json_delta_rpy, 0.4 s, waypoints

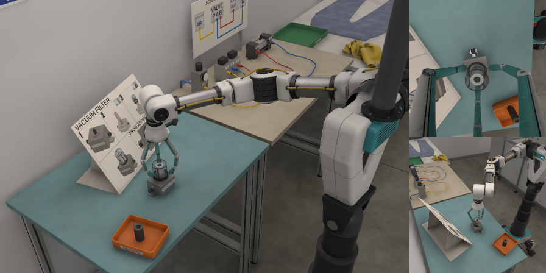R 630 157 86, 0 0 -100, -83 56 1, 61, tips 0 -37 199, 32 19 199, -31 18 199. Camera -332 882 1079, 58 -57 -58, -72 -70 -3

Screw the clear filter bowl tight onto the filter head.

{"arm": {"position": {"x": 0.0, "y": -0.2, "z": 0.7}, "rotation": {"roll": -0.1, "pitch": -0.6, "yaw": 48.0}, "grip": 0.29, "thumb": {"thumb_x": 0.0, "thumb_y": 6.0, "thumb_z": 0.0}, "index": {"index_x": -5.6, "index_y": -2.9, "index_z": 0.1}, "middle": {"middle_x": 5.7, "middle_y": -2.9, "middle_z": 0.0}}}
